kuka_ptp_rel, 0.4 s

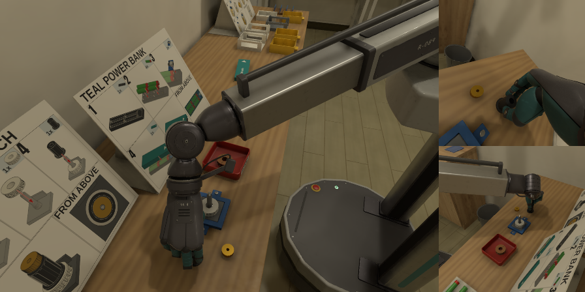R joints -50 78 242 37 -66 -79, 440 637 840, 1 0 -100, -45 90 0, 21, tips 15 28 121, 24 64 123, 6 65 122, -8 30 74, -17 31 65. Torso joints 697. Camera 295 843 1358, 30 -67 -68, -91 -42 1

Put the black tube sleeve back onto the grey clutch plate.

PTP_REL {A1 0.77, A2 4.04, A3 -17.2, A4 -0.94, A5 -3.58, A6 2.48}
GRIP(6.3)
SET_ring({ring_x 0.2, ring_y -1.2, ring_z -4.2})
SET_little({little_x 0.3, little_y -0.6, little_z -3.4})
